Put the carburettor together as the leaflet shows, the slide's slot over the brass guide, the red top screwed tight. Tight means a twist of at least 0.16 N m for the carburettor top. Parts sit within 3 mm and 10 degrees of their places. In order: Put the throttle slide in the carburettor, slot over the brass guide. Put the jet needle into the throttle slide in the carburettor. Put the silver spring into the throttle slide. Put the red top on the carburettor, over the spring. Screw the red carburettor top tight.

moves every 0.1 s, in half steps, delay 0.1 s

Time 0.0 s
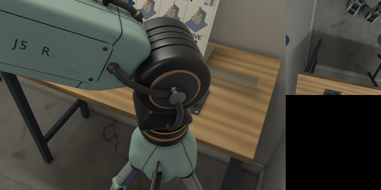C545 R504610310500600500425500566142t500418647i571541647m429541647e425514296

hold
B505500500
B518500500
B534500500
B547500500
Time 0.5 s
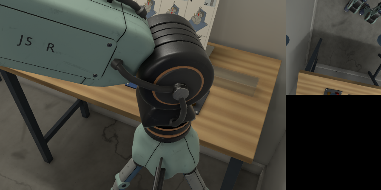C545 R506610312500600500425500566142t500418647i571541647m429541647e427514298

B552500500
B548500500
B537500500
B522500500
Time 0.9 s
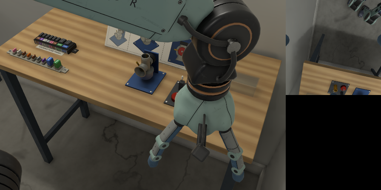C545 R522610330499600500425500566142t500418647i571541647m429541647e441514314

hold
hold
hold
hold
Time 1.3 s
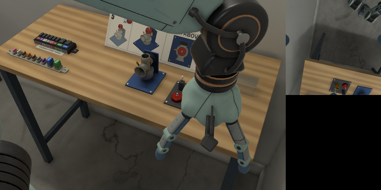C545 R523610332500600500425500566142t500418647i571541647m429541647e445514318

hold
hold
hold
R502504510t500504500i496498500m504498500
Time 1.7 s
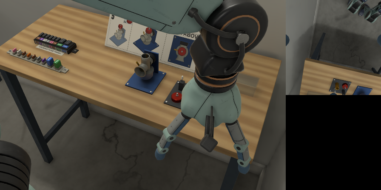C545 R524610332500600500425500566142t500418647i571541647m429541647e445514318

R504510526502502499500t500512500i490494500m510494500
R508518546502506499500i490494500m510494500
R512524562500510500500t500510499i491495499m509495499
R515528576500520500500t500506500i491495500m509495500
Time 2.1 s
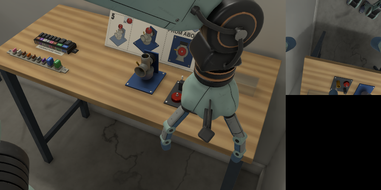C545 R525613339500600500427500568125t500429647i561535647m439535647e447515318

R517532584500530500500t500505500i490495500m510495500
R515534586502536499500t500505500i490494500m510494500
R515532585502540499500t500507500i490494500m510494500
R515532585502542499500t500508500i490494500m510494500
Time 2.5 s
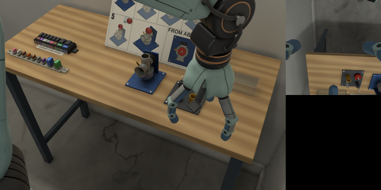C545 R528620357500600500444500583103t500437647i550529647m450529647e457517323

R517532584502542499500t500508500i490494500m510494500
R517532584502540499500t500508500i490494500m510494500
R517532584502540499500t500508500i490494500m510494500
R517534584503542501500t500509500i489494500m511494500
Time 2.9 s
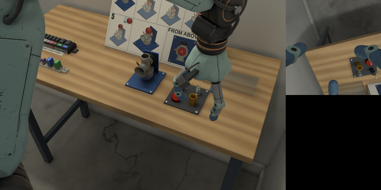C545 R531626373500600499469501595081t500445647i539523647m461523647e467522332

R516534582503542501500t500510500i489494500m511494500
R514536583502542499500t500512500i490494500m510494500
R514538583502540499500t500512500i495497500m505497500
R516542582502542499500t500512500i496498500m504498500
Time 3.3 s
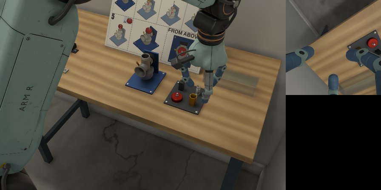C545 R535634394500600500504500600051t500460647i526515647m474515647e475530343

R516544578502542499500t500506500
R515548574502540499500t500505499i491495497m509495497
R512554573502536499500t500505500i500499500m501500500
R511560565502528499500t500506499i494497498m506497498
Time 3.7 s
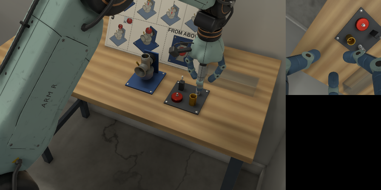C545 R538645411500600500534500594037t500469646i520512646m480512646e482541355

R511562554502518499500t500511496i490494495m510494495
R509558537502510499500t500501500i503502501m497501501
R505550522
R502536510m491505503
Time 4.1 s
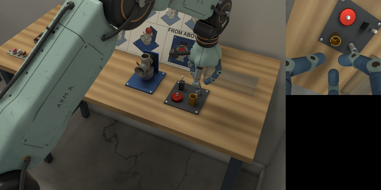C545 R540656421500600500545500589022t500477644i515509643m485509643e488553364

R500526504
R501514502
hold
hold
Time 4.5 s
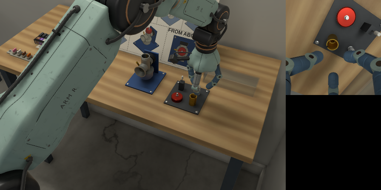C545 R540662423500600500545500589038t500473646i523514647m476514646e489556366

hold
hold
R488502498i499499500
R477506496500496500500t500504499i494496498m506497498
R478520498t500503500i498499500m503498500
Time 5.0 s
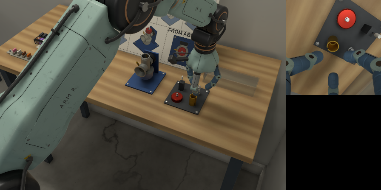C545 R538663422500600500545500589038t500473646i523513647m476514646e489556366

R485536500500496500500t500505498i493496497m507496497
R491540499t500499501i501500501m499501501
R497536499t500499501i501501501m499501501
R500526500
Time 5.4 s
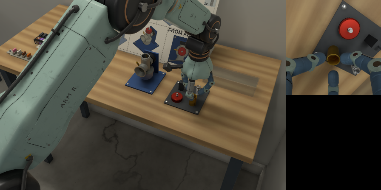C545 R535670422500600500543500590029t500476646i519511646m481511645e488557368

R500518500
R501508502
hold
R500500500
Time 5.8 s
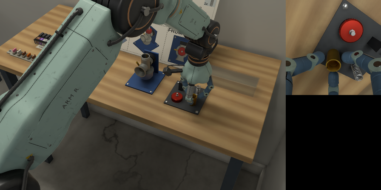C545 R535673422500600500543500590032t500476647i520512647m479512646e489559369

hold
Rt500505500i495497500m504497500
hold
Rt500505500
Rt500505500i495497500m504498500
Rt500505500i495497500m504498500
